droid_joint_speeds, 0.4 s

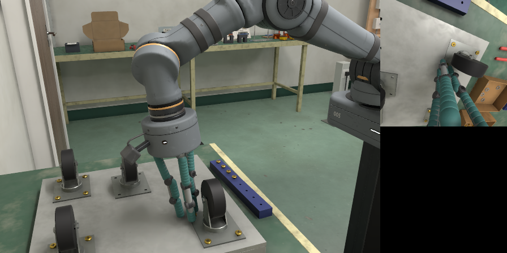R joints -44 45 55 65 -19 80 91, 607 118 827, -14 7 -99, -88 45 16, 19. Torso joints 694. Base. Camera 754 651 1215, -26 -90 -36, -96 29 -2

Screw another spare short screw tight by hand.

[0.07, -0.29, -0.01, 0.03, -0.27, 0.01, -1.44, 0.85, 0.001, 0.000, 0.000, 0.000]
